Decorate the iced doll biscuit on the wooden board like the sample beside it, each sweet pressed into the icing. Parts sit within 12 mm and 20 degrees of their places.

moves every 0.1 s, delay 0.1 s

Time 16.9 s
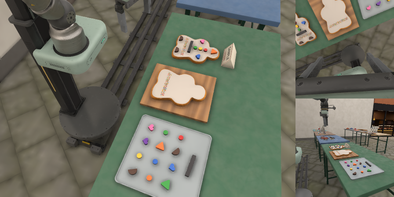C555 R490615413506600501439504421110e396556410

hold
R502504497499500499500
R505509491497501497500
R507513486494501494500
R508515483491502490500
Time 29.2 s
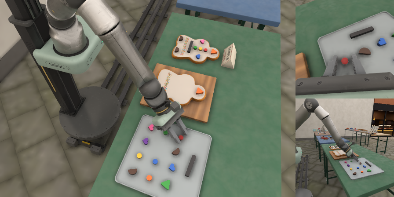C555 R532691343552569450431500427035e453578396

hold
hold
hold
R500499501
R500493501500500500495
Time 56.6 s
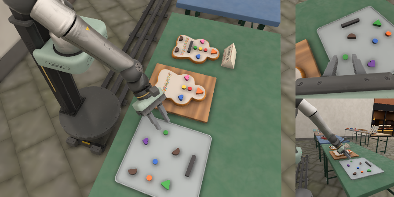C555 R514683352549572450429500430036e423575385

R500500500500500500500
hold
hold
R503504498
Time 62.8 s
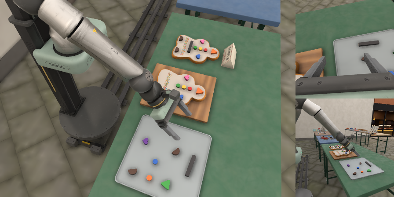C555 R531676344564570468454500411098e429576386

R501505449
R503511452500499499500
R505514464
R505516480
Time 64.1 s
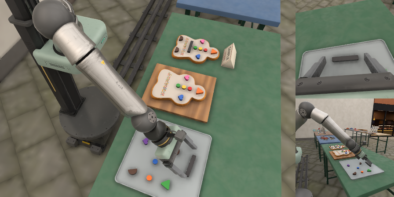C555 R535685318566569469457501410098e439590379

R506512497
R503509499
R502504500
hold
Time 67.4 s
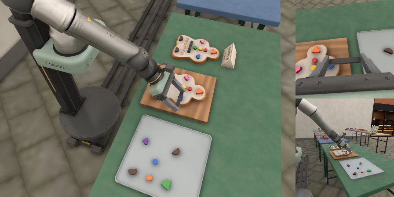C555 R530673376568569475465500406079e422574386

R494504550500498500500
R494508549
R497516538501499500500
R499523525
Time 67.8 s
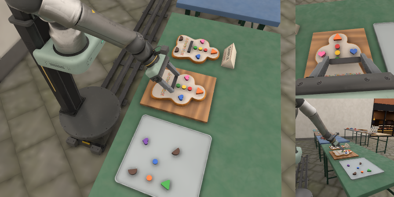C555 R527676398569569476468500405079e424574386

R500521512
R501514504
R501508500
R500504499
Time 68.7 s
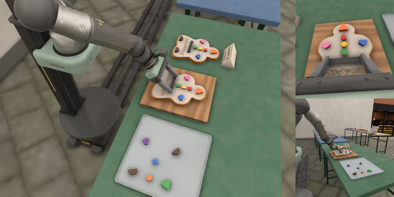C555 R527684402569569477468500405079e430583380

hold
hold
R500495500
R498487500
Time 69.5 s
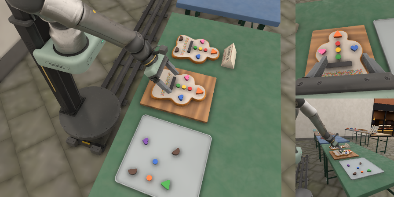C555 R526675395567569474464500407090e425575386

R496499446502515503500
R495502446502515503500
R495503446502515503500e507499503
R495503445502516503500e510501501
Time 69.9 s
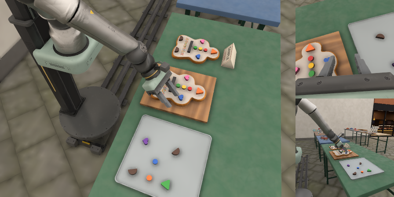C555 R524675371557573463445502417050e424570390

R496502446502516503500e513502501
R495503446501516503500e514506498
R496507449501514503500e513511493
R498512453501511503500e512517487
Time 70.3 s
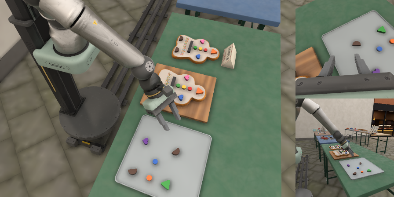C555 R522677347544577453426501432050e429572390

R501515464501507502500
R503516480
R503512492
hold
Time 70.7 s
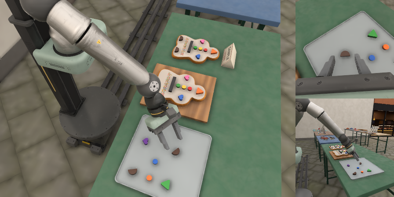C555 R522683334538578451421500439050e433579385

hold
hold
R500500500
R501502498
R503507496
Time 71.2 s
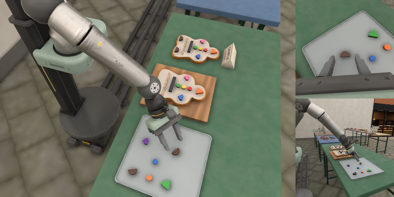C555 R523684334538578451421500439050e434580384

R505511494500499500500
R506514493500498500500
R505514493
R503511496
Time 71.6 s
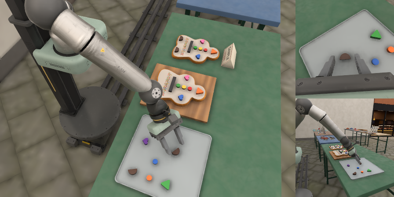C555 R525688331539578451422500438050e436584381

R501506499
hold
hold
hold
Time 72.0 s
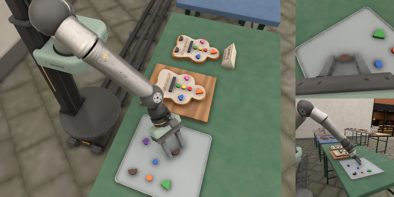C555 R525691330539578451422500437050e437587380

R500500500500499500477
hold
hold
hold
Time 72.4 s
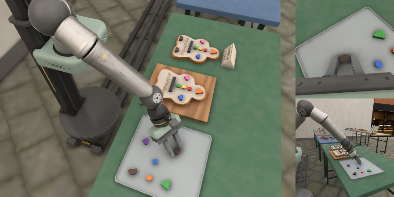C555 R525691330539578452423500437031e437587380

R501496500
R500490500500500500495e496495502
R500486502
R500485503
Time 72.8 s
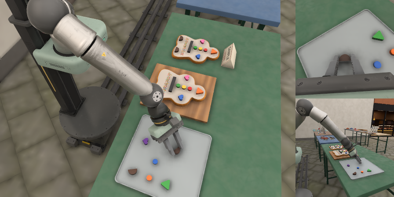C555 R525689330539578452423500437030e436586380

R500489502
hold
R500499500
hold
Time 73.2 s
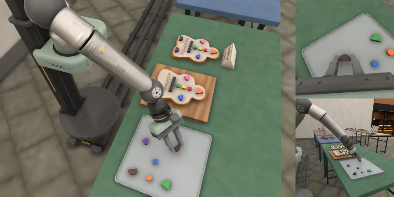C555 R525685331539578452423500437030e435583382

hold
R499494505
R498487513
R497480525500497500500
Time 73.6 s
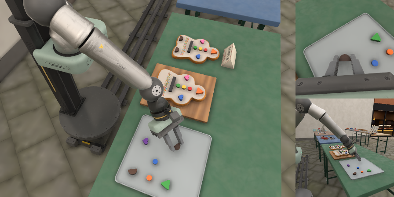C555 R525683333539578452423500437030e435582383

R497477535500494500500e488475518
R495480544500491500500e486475520
R495487549500488500500e487477520
R494494552500487500500e488482516
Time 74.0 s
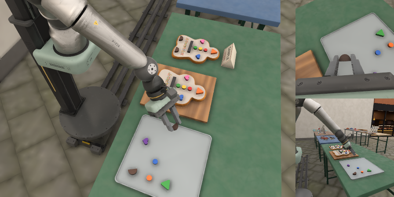C555 R523674349545578456430500429030e431571391

R494499553501487500500e489487512
R494501553501488500500e490490509
R494501553500488500500e491492508
R494501553500487500500e491494506
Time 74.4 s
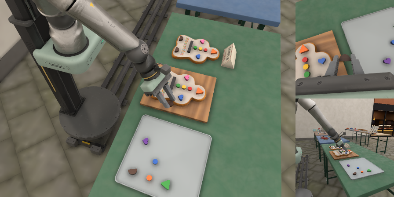C555 R520673373552578465445500417030e426565397

R494501553501487500500e493495505
R494501553501487500500e495496504
R494502553500488500500
R494503553500491500500
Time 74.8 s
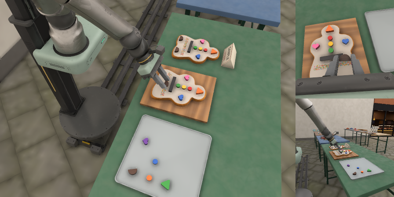C555 R518674397558578476462500407030e422562399

R495507550501495500500
R497516538
R499523525
R500521512
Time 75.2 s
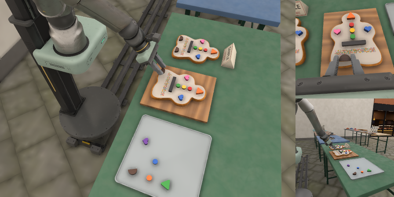C555 R516679416560578480468500405030e427565397

R501515504
R500508500
R500503499
R500501500
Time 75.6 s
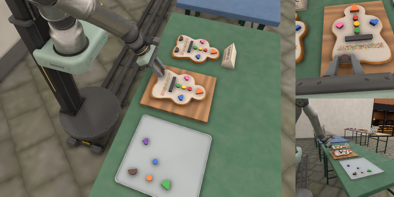C555 R516684418560578481468501405030e432572391

hold
hold
hold
R500500499499500500512
hold
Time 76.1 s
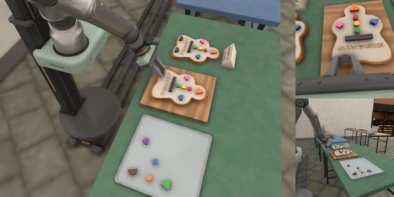C555 R516684418560578481468501405030e433573390

hold
hold
R499496500
R498488500
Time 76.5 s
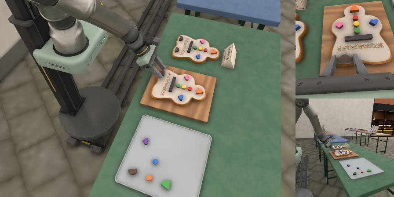C555 R516684417560578480468500405042e433573391

R495481493e480480515
R491477480500501500500e469476519
R487481466500505500508
R486490457500510499500
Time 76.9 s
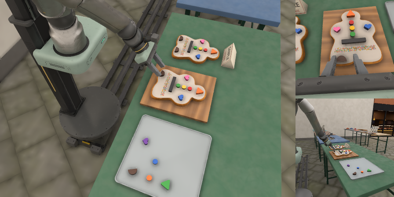C555 R513677413559578479468500405042e425565397

R487498452500515499500
R487501452499517499500
R486501454498518499500
R486501454499518499500e494504494
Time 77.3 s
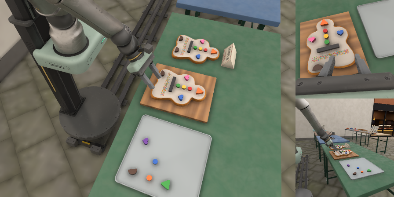C555 R508675393555577467449500414050e416562399

R486501454499518500500e495505493
R486501454499518500500e497505494
R486501454498518499500
R487502454498518499500
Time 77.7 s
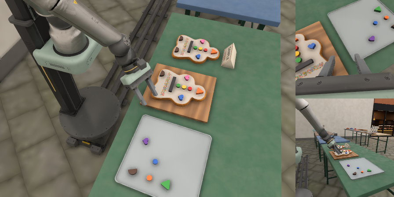C555 R501675373544576453428499431050e414564396

R487502455499518500500
R486501455499518499500e501508491
R486500455498518499500e500511489
R486501454499518500500e502511488
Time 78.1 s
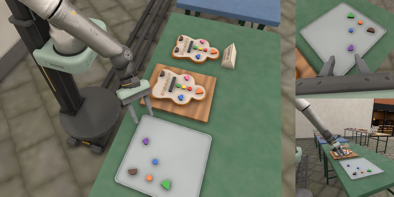C555 R495676352531574441412499453050e414567392

R487502455499517500500e504512488
R486503454498517499500e504513487
R487506455499515499500e503516486
R489510459499510500500e502518484
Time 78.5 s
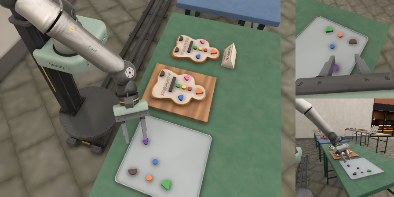C555 R489677332514573433402500479050e416573387

R492514468499505500500
R497515481
R500512492
hold
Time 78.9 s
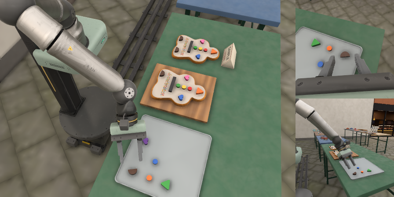C555 R486682318508573432401500489050e417580380

hold
hold
hold
R501504496
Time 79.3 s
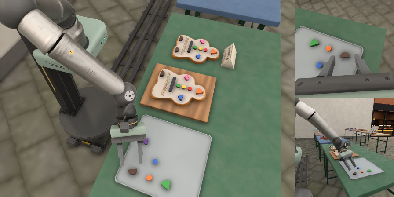C555 R486684317508573432401500489050e417581380

R501509493
R501513491
R501514490500499500500
R501513493
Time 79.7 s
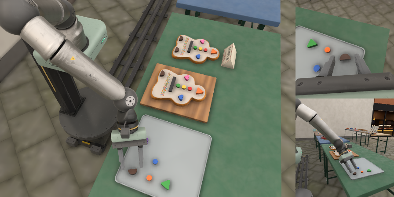C555 R486688314508573432401500488050e418584378

R500508496e499509494
R500504499
hold
hold
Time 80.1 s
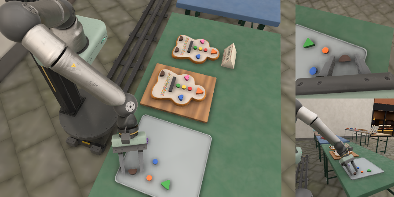C555 R487691312508573432401500488050e418588375

R500500500500500500477
hold
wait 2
R500499500
R500494501500500500495
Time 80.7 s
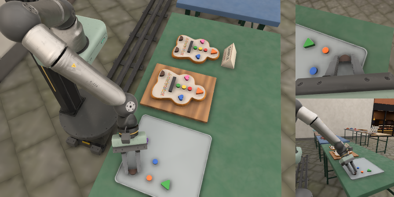C555 R487691312508573432401500488031e418588375

R500487501
R501485502
R501487503
R500493502
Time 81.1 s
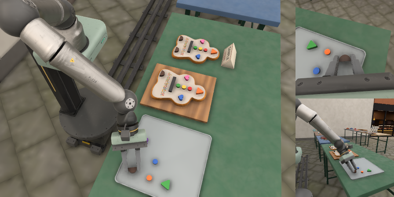C555 R487687313509573432401500488030e418585377

R500497501
R500500500
hold
R500499500
R502494505
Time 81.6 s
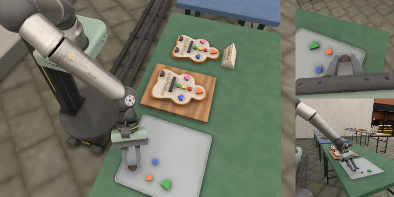C555 R487685314508573432401500488030e418583378

R503488512500499500500e497491507
R506482522500495500500e494484512
R508479529500490500500e492477518
R509481533500486500500e490477519
